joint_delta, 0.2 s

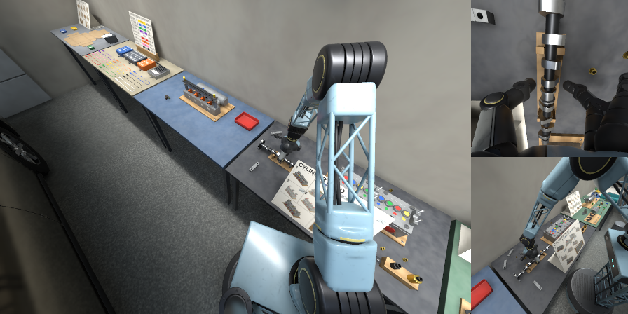R joints -20 49 -8 105 13 27 24, 688 154 65, 0 0 -100, 94 -35 0, 52, tips 0 -39 176, 30 124 157, 0 37 178, -30 124 157. Torso joints 637. Base. Camera 8 229 937, 54 20 -82, 35 -94 0

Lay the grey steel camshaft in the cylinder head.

R503511504499502488498501t500500500i500499501m500500500r500500500 B500500500
